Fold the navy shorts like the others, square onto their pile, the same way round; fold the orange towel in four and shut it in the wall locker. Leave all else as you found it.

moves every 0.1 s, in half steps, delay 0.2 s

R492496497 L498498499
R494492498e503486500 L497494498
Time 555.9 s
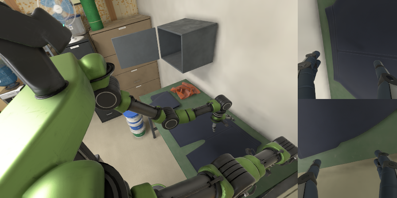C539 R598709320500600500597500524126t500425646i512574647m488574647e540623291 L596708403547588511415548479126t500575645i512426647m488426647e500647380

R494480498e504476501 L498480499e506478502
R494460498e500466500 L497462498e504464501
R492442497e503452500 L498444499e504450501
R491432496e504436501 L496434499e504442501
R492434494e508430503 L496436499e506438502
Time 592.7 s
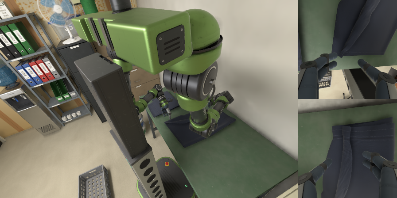C539 R595714446506598519544514411075t500454645i512545647m488545646e542644358 L502710443512595470543468416050t500534646i512467647m488467646e442646403

R485518494508494513500
R488522496506494509500
R488528499501494506500
R490532500500494503500
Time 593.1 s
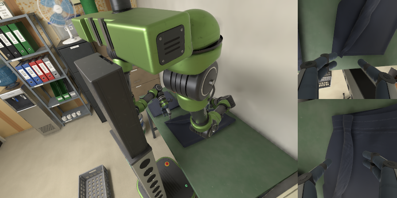C539 R591717445495597524545524414075t500454645i512545647m488545646e543644357 L502710443512595470543468416050t500534646i512467647m488467646e442646403

R490530503499494502500
R490522507499494502500
R489516509499494502500
R485508514
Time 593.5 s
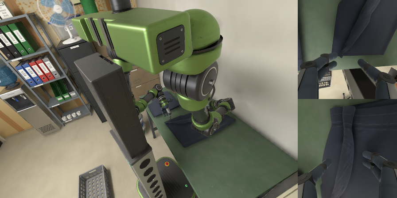C539 R590722445492597525547526416075t500454645i512545647m488545646e545643359 L502710443512595470543468416050t500534646i512467647m488467646e442646403

R484504518
R484500518
R485500517
R488500513
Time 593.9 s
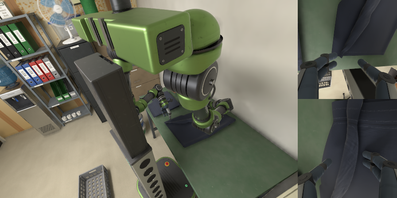C539 R587725447490597524549526417075t500454645i512545647m488545646e546641362 L502710443512595470543468416050t500534646i512467647m488467646e442646403

R491500509
R496498505
hold
hold
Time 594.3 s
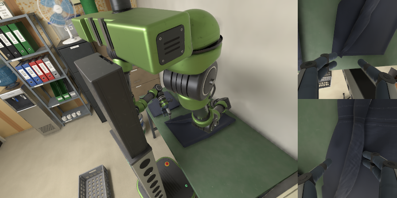C539 R585725450490597524549525417075t500454645i512545647m488545646e546641363 L502710443512595470543468416050t500534646i512467647m488467646e442646403

hold
R501498498
R504498501
R512498504
R518498506500502500500
R526500509
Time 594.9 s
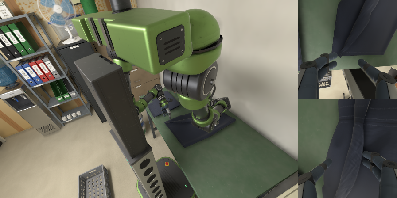C539 R586725450490597524549526417075t500454645i512545647m488545646e547641364 L502710443512595470543468416050t500534646i512467647m488467646e442646403

R529500511
R532500514500502500500
R531498512
R529498511500502500500
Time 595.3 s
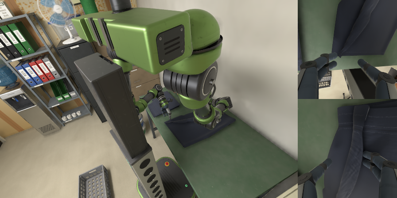C539 R590725452490597524548525416075t500454645i512545647m488545646e550638367 L502710443512595470543468416050t500534646i512467647m488467646e442646403

R527498510500504500500
R526498509
R526498509
R521498513
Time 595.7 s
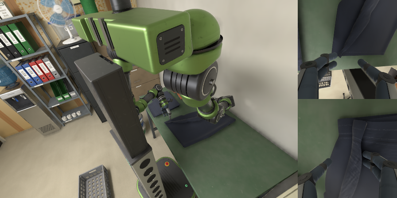C539 R595725454490597524547526416075t500454645i512545647m488545646e556634371 L502710443512595470543468416050t500534646i512467647m488467646e442646403

R516498519
R510498527
R502496531
R493494527
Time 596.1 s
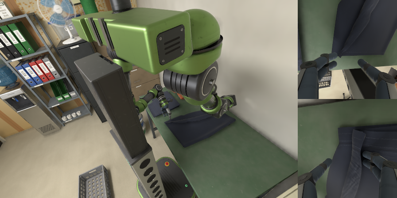C539 R599725457491597524546526415075t500454645i512545647m488545646e561629376 L502710443512595470543468416050t500534646i512467647m488467646e442646403

R485494521
R475492511
R466490502
R461490496
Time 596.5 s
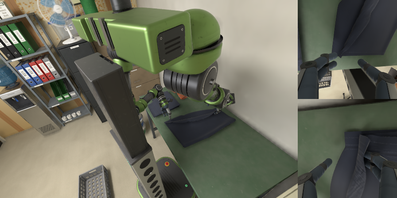C539 R599725462491597524546525415075t500454645i512545647m488545646e566622383 L502710443512595470543468416050t500534646i512467647m488467646e441646403

R461490496
R461492496500498500500
R464494496
R465494497498496499500
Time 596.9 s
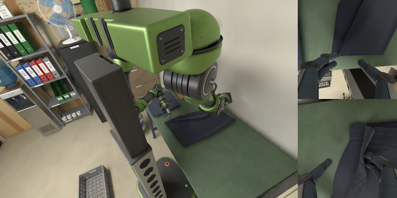C539 R592723462491597524546525415075t500454645i512545647m488545646e556632376 L502710442512595470543468416050t500534646i512467647m488467646e441646403

R465494497
R465492497
R464494496498498499500
R464492498
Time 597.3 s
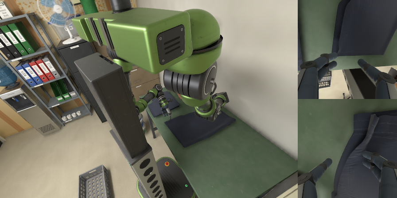C539 R587723462491597523548524416075t500454645i512545647m488545646e552635374 L502710443512595470543468416050t500534646i512467647m488467646e442646403

R464494501498498499500
R466494502498498499500
R466496502497500498500
R465496504
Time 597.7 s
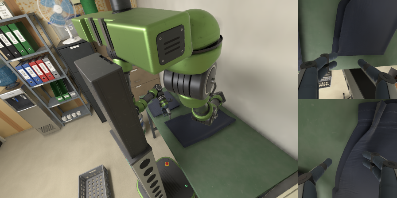C539 R581722462491597522549523416075t500454645i512545647m488545646e546638371 L502710443512595470543468416050t500534646i512467647m488467646e442646403

R464496506496500499500
R465496507
R467498511
R467500511497500498500
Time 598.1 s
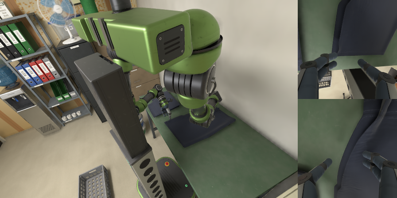C539 R576721463492598520549521416075t500454645i512545647m488545646e543639369 L502710443512595470543468416050t500534646i512467647m488467646e442646403

R467502511497500498500
R467502511497500498500
R468502514496500499500
R468502514496500499500
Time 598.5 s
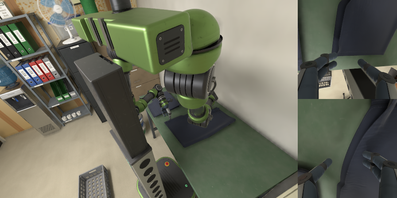C539 R570721465493598518550519415075t500454645i512545647m488545646e541640370 L502710443512595470543468416050t500534646i512467647m488467646e442646403

R469502515496500499500
R471502516497500498500
R471502519497500498500
R470502518495500496500
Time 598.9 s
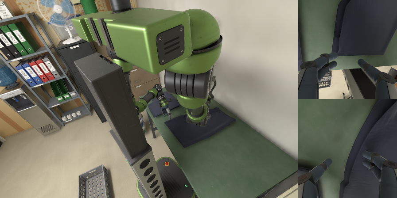C539 R565722467494599515550517415075t500454645i512545647m488545646e539640372 L502710443512595470543468416050t500534646i512467647m488467646e442646403

R471500519
R471500519496500499500
R474502518496500499500
R478502516
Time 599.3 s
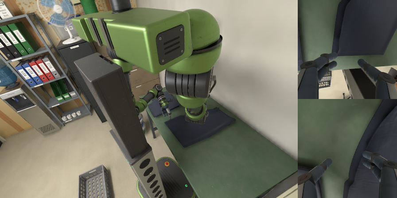C539 R559723471495599513550513414075t500454645i512545647m488545646e538638375 L502710443512595470543468416050t500534646i512467647m488467646e442646403

R482500514497500498500
R487500508
R491498506
hold
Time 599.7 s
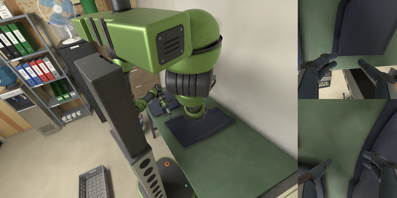C539 R556723473496599510550511414075t500454645i512545647m488545646e538637378 L502710443512595470543468416050t500534646i512467647m488467646e442646403

hold
hold
B499501499
B495506489
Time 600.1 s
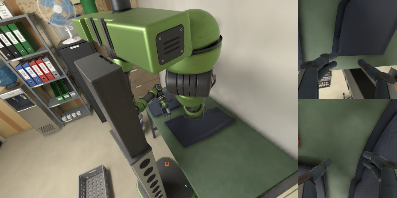C539 R555723474496599510550510414075t500454645i512545647m488545646e537636379 L502710443512595470543468416050t500534646i512467647m488467646e442646403

B488514472
R496498499 B480524455
B474531444
B473533441
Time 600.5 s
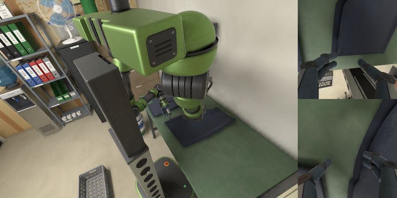C539 R557724471496599510545511412075t500454645i512545647m488545646e534636377 L502710442510595469539468414050t500534646i512467647m488467646e440646405

B476529446
B482521460
B491511479
hold
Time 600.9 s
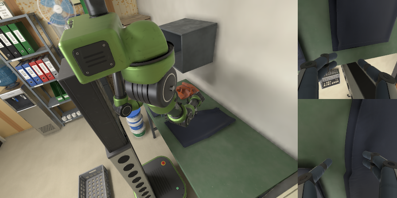C539 R554723461499599510531510405075t500454645i512545647m488545646e519636372 L495710441506595468524468409050t500534646i512467647m488467646e430646414

hold
hold
hold
hold
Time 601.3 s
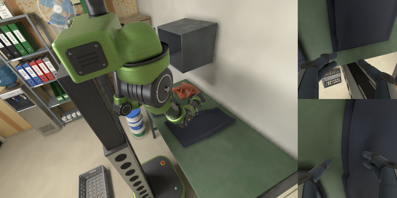C539 R557724459498599511529511405075t500454645i512545647m488545646e516636371 L497710441504595468523468408050t500534646i512467647m488467646e428646417

hold
hold
hold
hold
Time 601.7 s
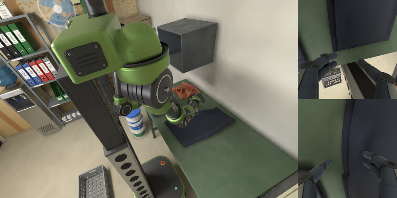C539 R555723460499599511529510405075t500454645i512545647m488545646e516636371 L496710441505595468523468408050t500534646i512467647m488467646e428646416

hold
hold
hold
R501496491500496497500t500506500i500494500m500494500 L502498501502502497500t500499500i500501500
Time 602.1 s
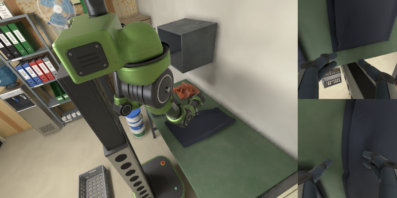C539 R556723460499599511529511405075t500454645i512545647m488545646e516636371 L496710441505595468523468408050t500534646i512467647m488467646e428646417

R506494482502492494500t500512500i500488500m500488500 L510498503506506492500t500494499i500504500m500504500
R512490464502484487500t500512500i500488500m500488500 L521496508511512485500t500497500i500503500m500503500
R515486449503476482500t500501500i500499500m500499500 L532494511517518480500t500494499i500505499m500505499
R520482435502470477500t500508499i500494499m500494499 L538492516522524474500t500501500i500501500m500501500
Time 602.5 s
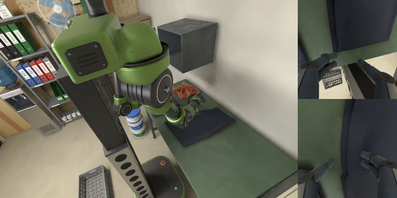C539 R556723458500599511532510406060t500461645i512538647m488538647e516637370 L497710442506595469520469407045t500531645i512469647m488469646e428646417

R525478429502466474500t500504500i500496500m500496500 L543492516526528472500t500501500i500499500
R526478427500464473500t500505500i500495500 L544492517527530473500
R526478427499462474500t500505499i500496500m500496500 L546494519529530474500i500499500
R526480427497462473500t500515496i500489498m500489498 L545492520531530475500
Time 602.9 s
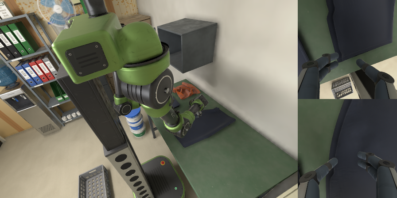C539 R560720448512598513549506413047t500468645i512532646m488532646e511642361 L504709445517597480503479402043t500531645i512471646m488471646e428646418

R526480427494462474500t500503500i500498500m500498500 L543492519531532475500
R525480429494462474500t500495502i500502501m500502501 L543492519531532478500
R525480432492462474500 L544492517531534481500
R524480433491462476500t500495501 L544492517533534482500
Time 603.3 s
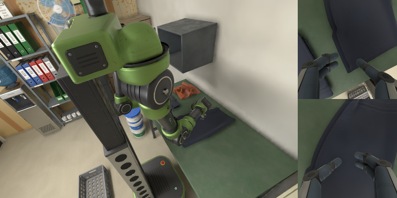C539 R565716436524596516567496426034t500476644i512526646m488526646e507645352 L512708448528596493483497401043t500531645i512470646m488470646e428647421

R526480434489462475500i500501500m500501500 L543492519532534484500
R524480436489462475500 L541492518533534485500
R524482436488462476500 L541492518532534486500
R523480438487462478500 L541492518533536489500
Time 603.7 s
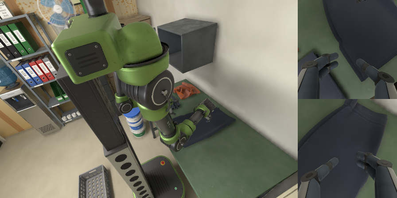C539 R570713425534592518580482443044t500469646i512530647m488530647e504647346 L520707452538593504465518408043t500531645i512470646m488470646e429647424

R524480441484462478500 L540490520533536492500
R524480443482462477500 L540490520532536494500
R524482443482462477500 L540490520534536495500
R523482445481462479500 L540490520532538496500
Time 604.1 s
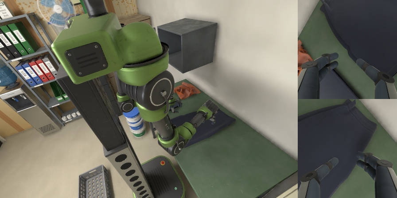C539 R575709413543588520588465468044t500469646i512530647m488530647e500648342 L528705456546588513447539425043t500531645i512470646m488470646e433648428

R521480448480460480500 L539490518533538499500
R520480453477460481500 L539490518532538501500
R519480454476460482500 L539490518530538502500
R519482457476460482500 L537488520528538506500
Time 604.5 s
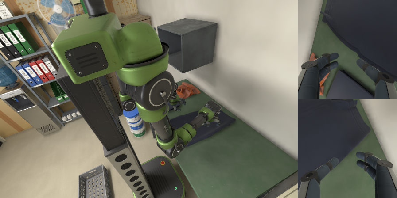C539 R579707406548585521588453490044t500469646i512530647m488530647e499648340 L535704459550585518434551444043t500531645i512470646m488470646e436649430

R518480461476460485500 L536488519527538507500
R516482467475460487500 L533488519526540509500
R516480472474460488500 L531488518525540511500
R516482475474460488500 L533484519523540512500
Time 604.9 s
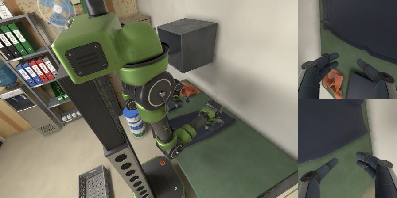C539 R583703398551583521581445521044t500469646i512530647m488530647e498649339 L542702463552583521421556473043t500531645i512470646m488470646e444649433

R517482477473460490500 L531484518524540515500
R515482479473460493500 L531484518524540515500
R517482480472458494500 L529484518523540517500
R520482483474458496500 L527484517521540515500
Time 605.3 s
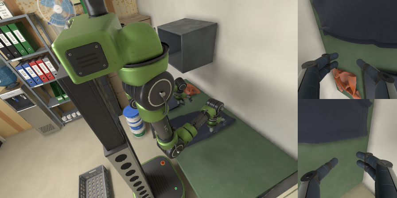C539 R585701394552583521571445544044t500469646i512530647m488530647e499648339 L547700466551584520415552497043t500531645i512470646m488470646e449649435

R522482484474458496500 L526484519520540517500
R523484485472460497500 L527484517520540517500
R523484485472460497500 L527482517519542519500
R525484486473460500500 L525482516517542517500
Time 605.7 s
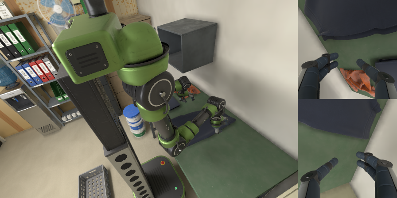C539 R589698391548585520553453571044t500469646i512530647m488530647e502648342 L552697470546587518413541527043t500531645i512470646m488470646e458649436

R525484489473458500500 L524484518517542517500
R525484489474458501500 L524484518517542517500
R524484491474456501500 L523484517516542519500
R525484493476458502500 L524484515514542518500
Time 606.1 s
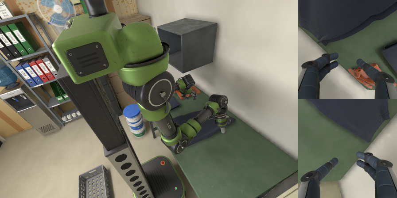C539 R593696389544588518536464586044t500469646i512530647m488530647e505647344 L556695472542589516418530549043t500531645i512470646m488470646e462648437

R525486493476456502500 L522484514514542518500
R525486496476456502500 L524484515513542517500
R525486496478456503500 L522486514513544517500
R526486499478456503500 L523486512511544515500
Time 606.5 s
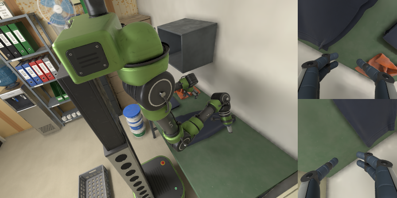C539 R598693388538591516513478597044t500469646i512530647m488530647e508646346 L561693475536592514430516570043t500531645i512470646m488470646e468647438

R524486501479456505500 L523486512511544515500
R522488501480456503500 L525486511511544515500
R522486504480454503500 L526486512512544514500
R521486505482454501500 L526488509511544513500
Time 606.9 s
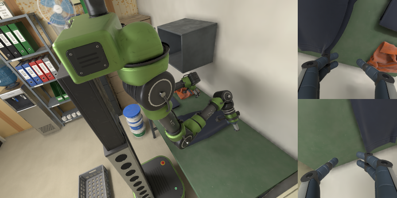C539 R602691388532594513487491599044t500469646i512530647m488530647e511645348 L565691477530595511450505586043t500531645i512470646m488470646e472646439

R520488507482454504500 L526490504509544511500
R517490510483454503500 L527490500508544513500
R518488513485454504500 L530488497508544513500
R514488518485454504500 L530490492508544513500
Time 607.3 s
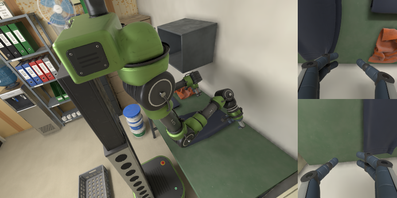C539 R606689389527596511461500592044t500469646i512530647m488530647e513644349 L569689479525596510474497596043t500531645i512470646m488470646e475645439

R515488521486454505500 L530490490506544512500
R512490524486452505500 L531490485505544511500
R511490525486452505500 L531490485505544511500
R512490528486452505500 L530490482505542511500
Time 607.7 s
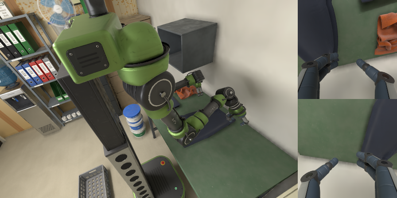C539 R609688393520598508435507576044t500469646i512530647m488530647e516643351 L575687477519598508503492600043t500531645i512470646m488470646e479643440

R512488531488452506500 L533490482505542511500
R512490534490452507500 L533490479502542511500
R510490534490452507500 L534492478502542511500
R510490537490452507500 L534490478500542510500
